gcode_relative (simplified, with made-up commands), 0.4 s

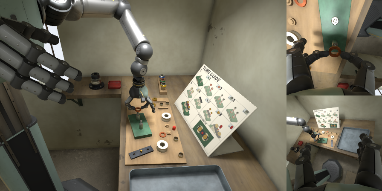R 439 -47 572, 35 71 -61, 82 -55 -17, 126, tips 0 -75 145, 23 74 147, 0 74 147, -23 74 147. L 326 422 101, 0 -1 -100, -76 -65 0, 27, tips 0 24 129, 23 -78 144, 0 -20 131, -23 -82 144. Base. Camera 707 -227 695, -40 73 -56, 87 49 3

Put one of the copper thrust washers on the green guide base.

T1 G91 G1 X0.1 Y0.4 Z0.0
T2 G91 G1 X-1.0 Y-2.7 Z-1.4 A0.0 B0.0 C0.0 S12.1
